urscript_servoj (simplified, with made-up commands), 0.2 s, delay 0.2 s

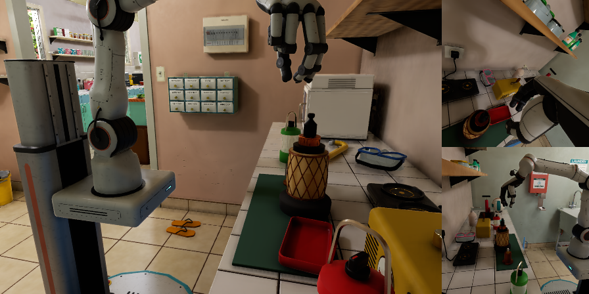R joints 3 0 83 -54 86 27, 603 -121 337, 1 -1 -100, 60 -80 1, 33, tips 22 40 175, 34 94 177, 9 95 177, -14 57 93, -31 56 84. Torso joints 446. Base. Camera 600 -743 342, -24 93 -27, 97 24 -1
servoj([0.0583, 0.0040, 1.4503, -0.9426, 1.5000, 0.4795])
rq_move(193)
set_thumb([0.022, 0.040, 0.175])
set_index([0.034, 0.094, 0.177])
set_middle([0.009, 0.095, 0.177])
set_ring([-0.014, 0.057, 0.093])
set_little([-0.031, 0.056, 0.084])
set_torso([0.446])
set_base([0.000, 0.000, 0.0000])

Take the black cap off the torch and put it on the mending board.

servoj([-0.0475, 0.1451, 1.3392, -1.0622, 1.6123, 0.6413])
rq_move(179)
set_thumb([0.021, 0.036, 0.177])
set_index([0.034, 0.097, 0.178])
set_middle([0.009, 0.098, 0.178])
set_ring([-0.014, 0.057, 0.094])
set_little([-0.030, 0.056, 0.085])
set_base([0.000, 0.000, 0.0001])
